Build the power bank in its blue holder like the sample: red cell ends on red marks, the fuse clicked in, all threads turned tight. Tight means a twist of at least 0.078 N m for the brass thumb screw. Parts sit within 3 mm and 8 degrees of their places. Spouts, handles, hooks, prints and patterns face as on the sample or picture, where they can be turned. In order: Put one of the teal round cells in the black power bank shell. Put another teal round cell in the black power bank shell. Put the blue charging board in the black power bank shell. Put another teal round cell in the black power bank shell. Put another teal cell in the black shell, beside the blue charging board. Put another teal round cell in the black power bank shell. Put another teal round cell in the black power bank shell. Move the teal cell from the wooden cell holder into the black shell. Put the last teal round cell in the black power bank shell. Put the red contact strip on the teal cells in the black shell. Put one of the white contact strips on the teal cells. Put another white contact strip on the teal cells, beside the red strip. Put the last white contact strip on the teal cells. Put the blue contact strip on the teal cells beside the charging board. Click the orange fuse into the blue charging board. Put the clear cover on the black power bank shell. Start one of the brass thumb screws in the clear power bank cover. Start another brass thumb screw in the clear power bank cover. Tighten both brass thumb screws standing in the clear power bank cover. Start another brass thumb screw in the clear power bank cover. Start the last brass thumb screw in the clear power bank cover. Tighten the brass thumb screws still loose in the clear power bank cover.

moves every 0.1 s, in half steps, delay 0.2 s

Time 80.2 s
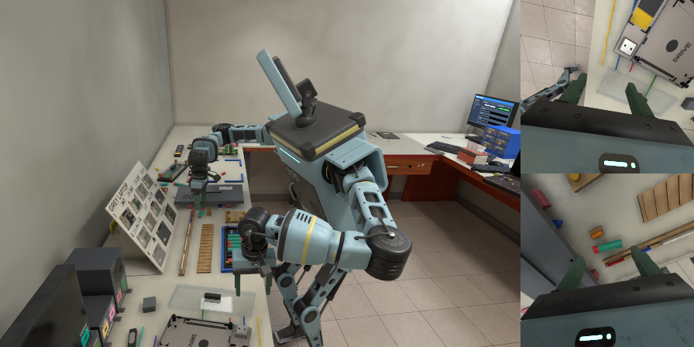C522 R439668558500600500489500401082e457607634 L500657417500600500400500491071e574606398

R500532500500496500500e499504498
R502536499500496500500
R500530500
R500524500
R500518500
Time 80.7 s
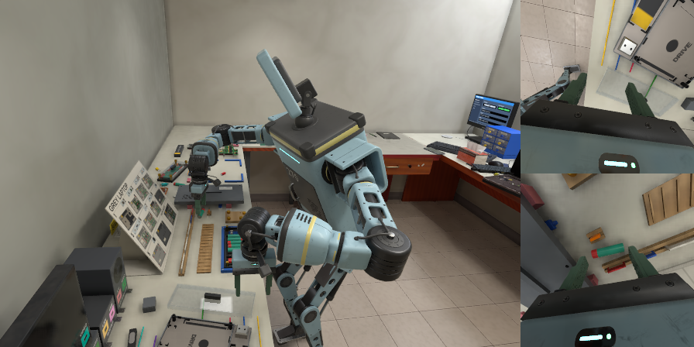C522 R440675558501600500491500400074e456609633 L500657417500600500400500491071e574606398

R500512500
hold
hold
hold
R502500499500500500487
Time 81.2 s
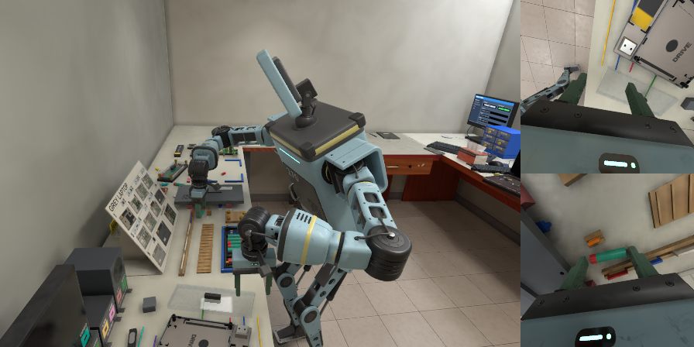C522 R439678559500600500491500400074e457610632 L500657417500600500400500491071e574606398

hold
R500500500
hold
R500492500
R500480500
R503464496500502500500
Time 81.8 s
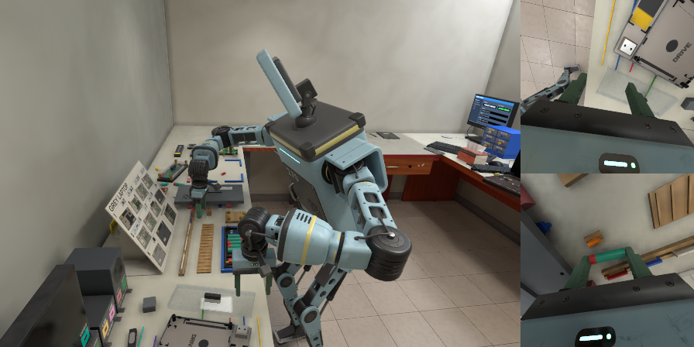C522 R440677558500600500491500400063e457610632 L500657417500600500400500491071e574606398

R507448492500506500500
R519440467500518500500
R542444434500536500500
R559460407502550499500
R567480393502558499500e472502397
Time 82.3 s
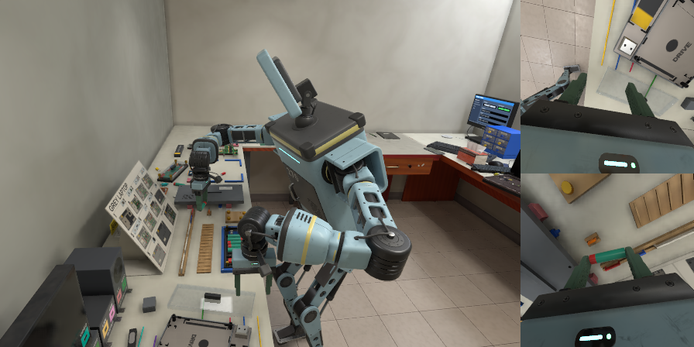C522 R446663548500600500471500404063e454606627 L500657417500600500400500491071e574606398

R569492388502562499500e479506384
R570498390499562498500e489512383
R572500389499562498500
R572500389499564498500
R572500389501564497500
